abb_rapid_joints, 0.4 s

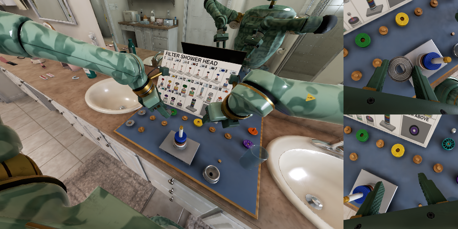R joints 108 21 -95 113 -133 86 41, 482 11 178, 41 24 -88, 51 -86 0, 64. L joints -34 125 37 127 111 -45 -158, 458 201 171, 30 -37 -88, -77 -64 1, 44. Torso joints 295. Base. Camera 157 34 493, 64 29 -71, 42 -91 0
T_ROB_R: MoveAbsJ [108.2,21.1,-94.6,113.0,-133.3,86.1,40.7], vmax, fine, tool0;
T_ROB_R: g_MoveTo 63.9;
T_ROB_L: MoveAbsJ [-33.8,125.1,37.4,127.0,111.3,-44.7,-158.1], vmax, fine, tool0;
T_ROB_L: g_MoveTo 44.0;
Set_torso [295.1];
Set_base [0.0,0.0,0.0];

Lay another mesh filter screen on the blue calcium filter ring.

T_ROB_R: MoveAbsJ [104.8,28.0,-98.2,112.1,-134.8,80.1,38.3], vmax, fine, tool0;
T_ROB_L: MoveAbsJ [-38.8,131.2,49.6,129.8,118.3,-47.5,-163.3], vmax, fine, tool0;
T_ROB_L: g_MoveTo 41.3;
Set_torso [294.1];
